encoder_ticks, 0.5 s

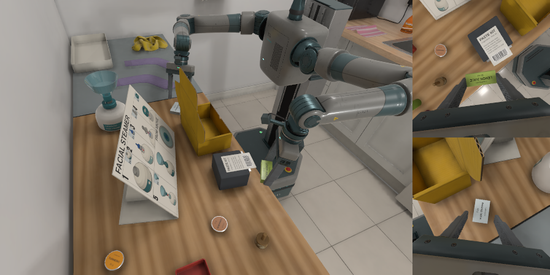R joints 85 25 -83 104 -100 78 21, 623 1 59, 18 28 -94, 84 -55 0, 78. L joints 10 106 -13 107 107 -73 -17, 455 589 126, 14 -8 -99, -50 -87 0, 84. Torso joints 587. Base. Camera 825 978 742, -25 -68 -69, -95 32 3
3017,2337,1104,3229,905,2930,2292,78,2162,3259,1894,3270,3267,1214,1852,84,587,0,0,2048

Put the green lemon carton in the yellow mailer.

3017,2338,1104,3230,905,2929,2293,78,1806,3353,2220,3331,3342,1304,1719,75,587,0,0,2048
